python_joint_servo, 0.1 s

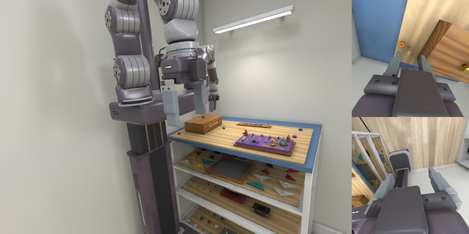R joints 12 -3 25 120 0 38 -12, 330 -246 315, 0 0 -100, 0 -100 0, 94. L joints 109 64 5 74 -9 37 -92, -119 655 110, -9 -2 -100, 17 -99 0, 50. Torso joints 872. Base. Camera 567 -549 405, -66 72 -23, 75 65 -11
right.servo_j([0.214, -0.054, 0.431, 2.095, 0.003, 0.672, -0.216])
right.gripper.move(0.094)
left.servo_j([1.896, 1.123, 0.087, 1.283, -0.150, 0.643, -1.609])
left.gripper.move(0.050)
torso.move(0.872)
base.move(0.000, 0.000, 0.000)

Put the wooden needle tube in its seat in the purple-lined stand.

right.servo_j([0.213, -0.053, 0.431, 2.094, 0.001, 0.671, -0.214])
left.servo_j([1.922, 1.213, 0.072, 1.188, -0.172, 0.662, -1.557])
